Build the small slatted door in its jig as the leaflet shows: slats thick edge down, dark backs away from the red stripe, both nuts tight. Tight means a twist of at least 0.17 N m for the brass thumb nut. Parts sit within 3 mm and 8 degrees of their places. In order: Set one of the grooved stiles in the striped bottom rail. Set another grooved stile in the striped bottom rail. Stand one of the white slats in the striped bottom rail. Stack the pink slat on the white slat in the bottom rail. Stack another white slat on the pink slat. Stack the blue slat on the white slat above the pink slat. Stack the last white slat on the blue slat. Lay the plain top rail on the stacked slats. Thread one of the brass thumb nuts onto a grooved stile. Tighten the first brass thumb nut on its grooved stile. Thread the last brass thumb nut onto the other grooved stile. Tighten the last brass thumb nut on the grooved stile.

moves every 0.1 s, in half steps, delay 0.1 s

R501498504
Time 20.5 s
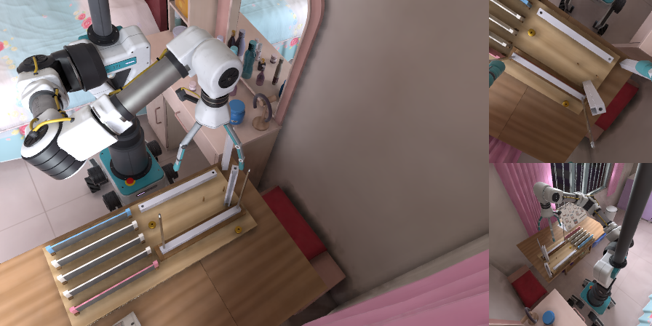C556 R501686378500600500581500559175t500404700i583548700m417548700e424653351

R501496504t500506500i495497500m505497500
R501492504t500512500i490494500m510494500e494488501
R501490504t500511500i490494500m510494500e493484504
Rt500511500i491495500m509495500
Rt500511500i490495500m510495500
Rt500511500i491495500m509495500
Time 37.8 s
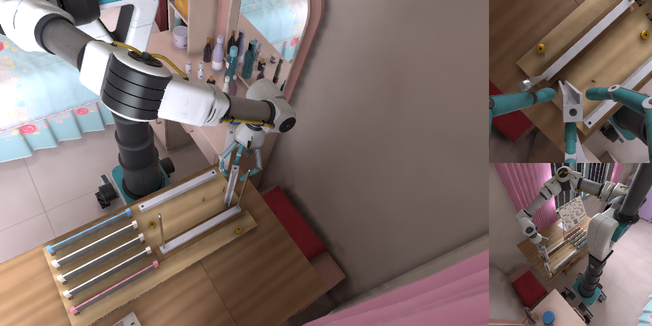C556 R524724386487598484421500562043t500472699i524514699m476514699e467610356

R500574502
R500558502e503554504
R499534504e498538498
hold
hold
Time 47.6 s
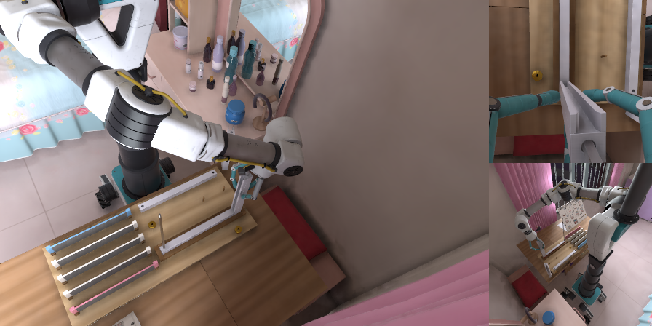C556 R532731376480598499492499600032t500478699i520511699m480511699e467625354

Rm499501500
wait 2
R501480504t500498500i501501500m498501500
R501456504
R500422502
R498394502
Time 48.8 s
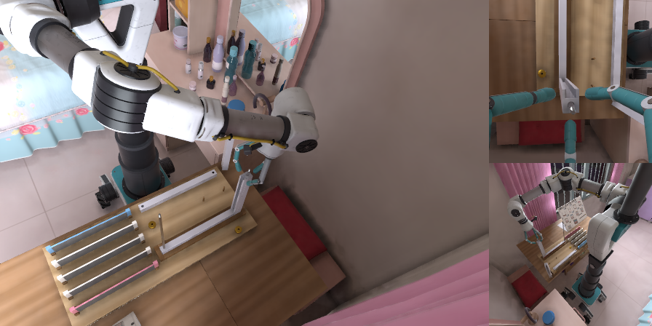C556 R532704377481598499492499600043t500472699i524514699m476514699e463609352

R490452541508458498500e494472501
R486488562513430495500e498494498
R481512577517408492500e499508496
R479524588517392492500e502516498
R478528592516386491500
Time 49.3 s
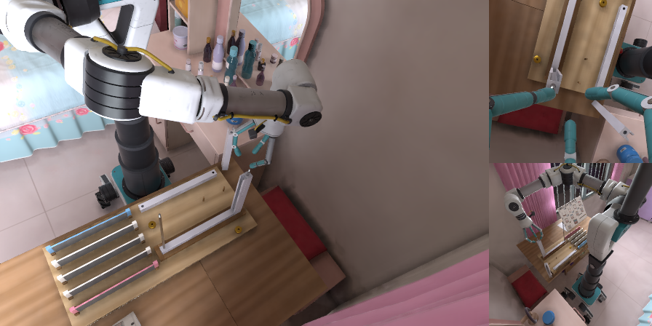C556 R530695385484599499460494591043t500472699i524514699m476514699e462603351

R478528594514384491500
R478530592514384491500
R478530592513384491500
R478530592510384490500
R478528594508384490500
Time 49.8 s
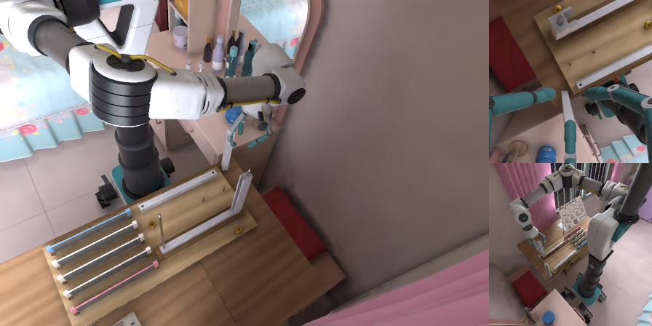C556 R526701403491600499405492531043t500472699i524514699m476514699e463607352

R478530592506386491500
R479536588504392491500
R481542577502402491500
R486548560503432493500
R491548537
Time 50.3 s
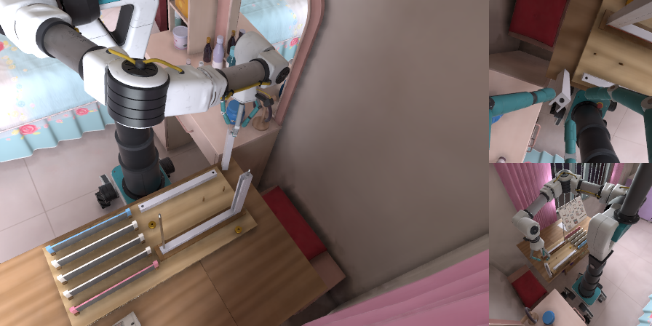C556 R522709422499600499412498453043t500472699i524514699m476514699e468613356

R496536519
hold
R499504504500500500500
R498500502
hold
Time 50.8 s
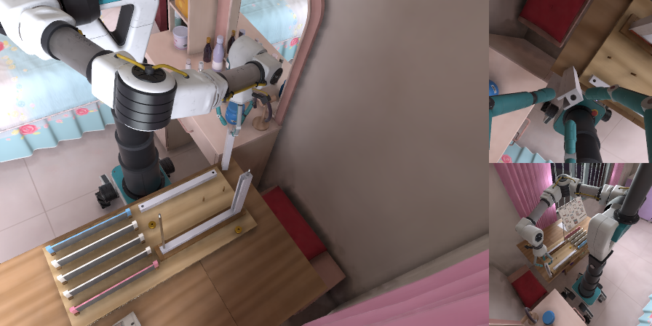C556 R521715426500600500420500440043t500472699i524514699m476514699e470617358

hold
hold
hold
R498498500
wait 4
R498514502
R498530500
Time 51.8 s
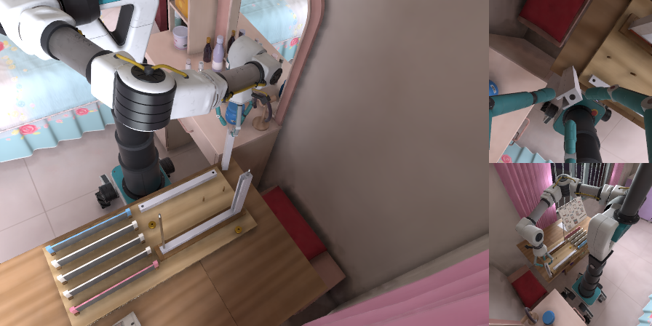C556 R521715426500600500420500440043t500472699i524514699m476514699e469617358

R498552500
R500568502
R500578502
R498584502
R500584502
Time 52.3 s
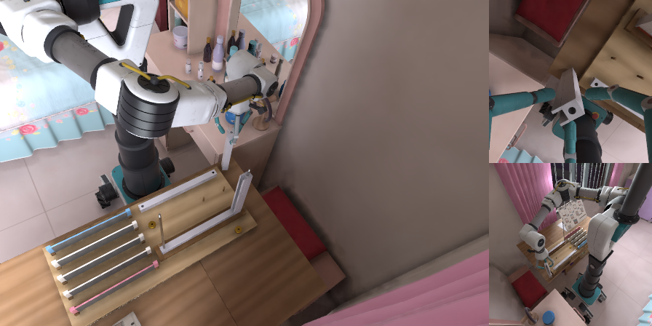C556 R521728426500600500420500440043t500472699i524514699m476514699e470623359

R498582502
R498570502
R498552502
R500532502
hold
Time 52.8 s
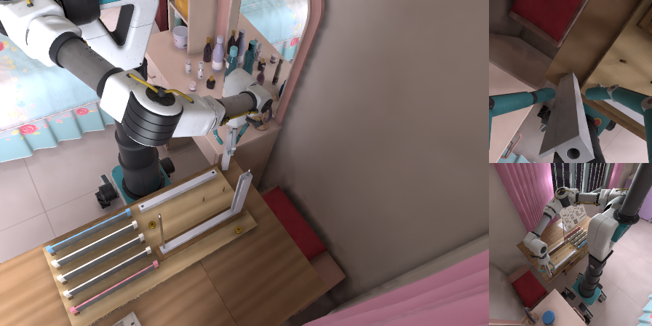C556 R520742426500600500420500440043t500472699i524514699m476514699e471633361

hold
Rt500503500i498499500m502499500
Rt500505500i496498500m504498500
Rt500505500i496498500m504498500
Rt500505500i496498500m504498500
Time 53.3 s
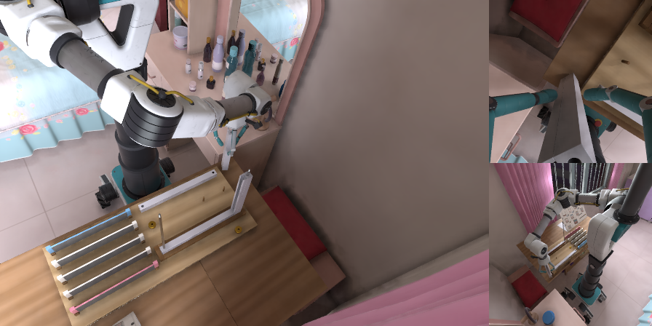C556 R521744426500600500420500440036t500476699i521512699m478512699e471634362

Rt500505500i496498500m504498500
Rt500505500i496498500m504498500
Rt500505500i496498500m504498500
Rt500505500i496498500m504498500
Rt500502499i498499499m502498499
Rt500505498i493495497m507495497
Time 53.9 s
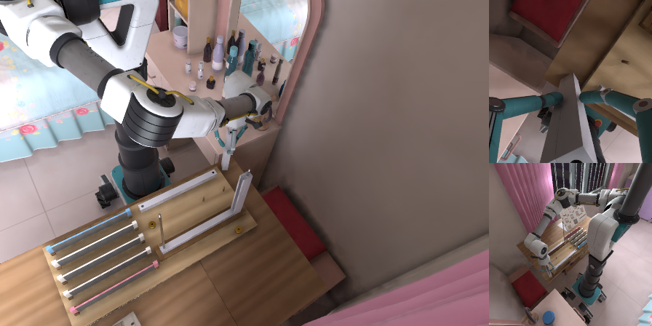C556 R521744426500600500420500440023t500483699i515509699m484510699e471634362

Ri492495497m508495497
Rt500506498
Ri493496498
hold
Rm508494498
Rm508494497
hold
Rt500506498
hold
R498490502
R498478502
R500458500
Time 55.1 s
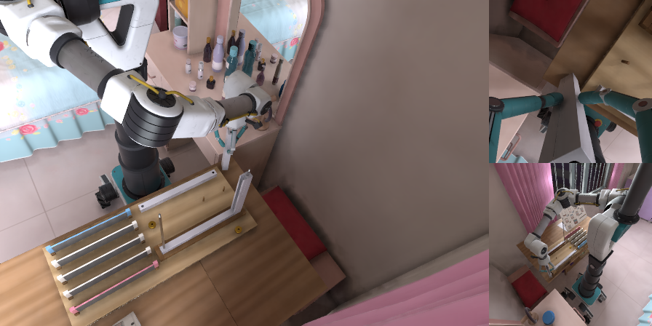C556 R521744426500600500420500440022t500483699i515509699m484510699e471634362

R500436500e498458490
R495416495500502500500e492442481
R488406482500506500500
R476406460500514500500
R464410436500524500500
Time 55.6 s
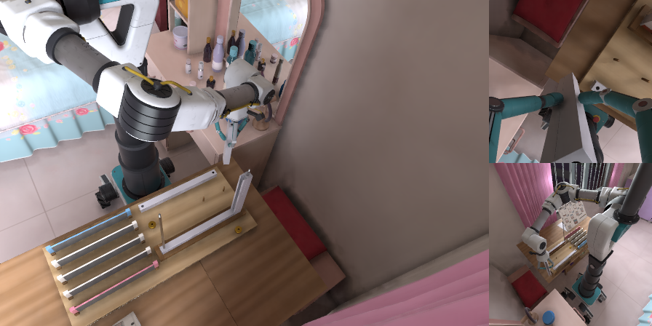C556 R520731425500600500419500441022t500483699i515509699m484510699e470625359

R455412417500532502500
R448414406500536502500
R446414403500538502500
R446416403500538500500m507493497
R446414405500538500500
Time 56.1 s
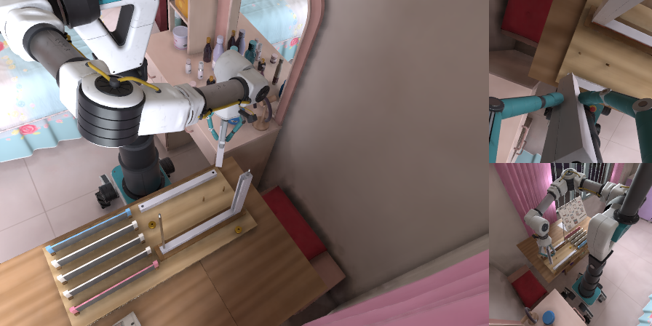C556 R511713408500600500409500459022t500483699i515509699m484510699e456612344

R446414405498538502500
R448414404498538502500
R448416404498538502500
R448416404500538502500
R448416404500538502500e387456468
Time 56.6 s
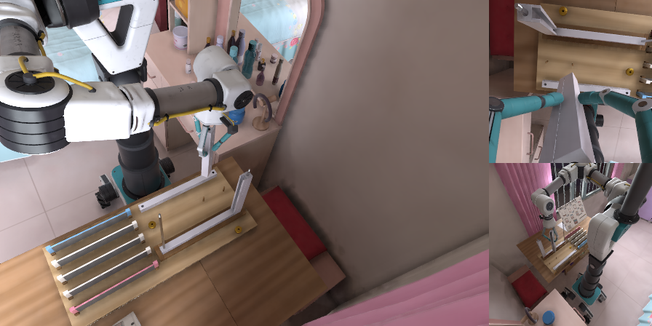C556 R500695387501600500401501486022t500483699i515509699m484509699e434601332

R448414404500538500500e385456474
R448414404500538500500
R448414404500538500500
R448414404498536502500
R448414404498538502500
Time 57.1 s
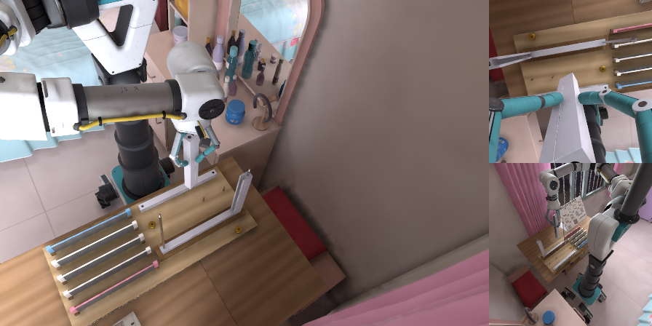C556 R489678366501600500401501513022t500483699i515509699m484509699e410593326

R448414404498538502500
R451418410500536502500
R455426417500532502500e426480507
R464448432500524500500
R473478448498516500500
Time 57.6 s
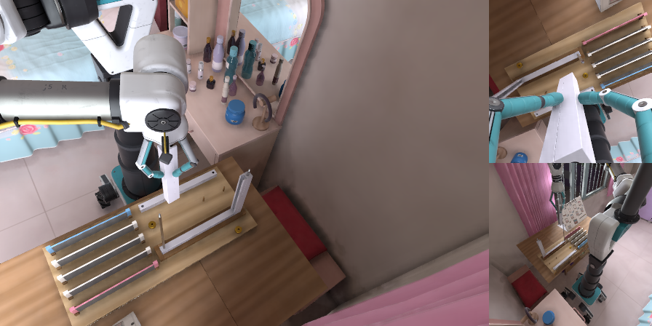C556 R478662346500600501408500538022t500483699i515509699m484509699e392588326

R481508467
R491526484
R497528495
hold
hold
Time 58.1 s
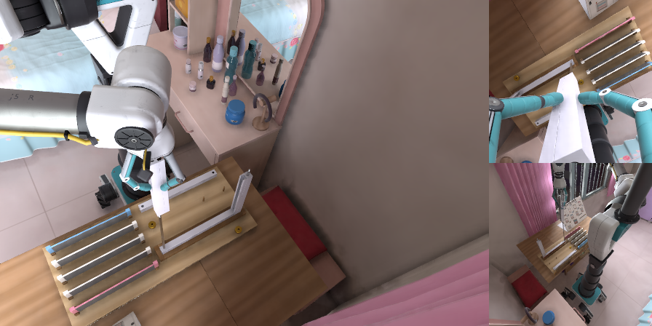C556 R474662339500600500411500545022t500483699i515509699m484509699e387589326

R501500504
hold
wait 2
Ri494496498m509494497
R501496506
hold
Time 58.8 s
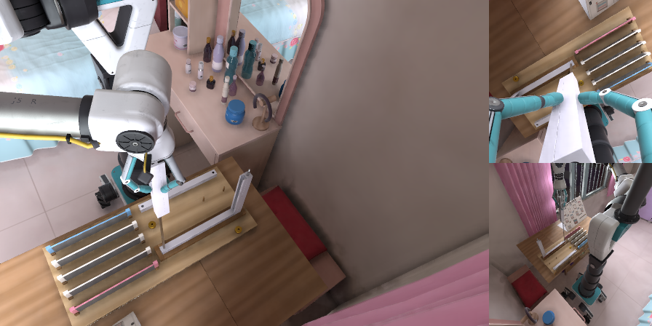C556 R474663338500600500411500545022t500483699i515509699m484509699e387590326

hold
R501500506
R499504506500498500500
R499508504
R497510505
R497512505500498500500
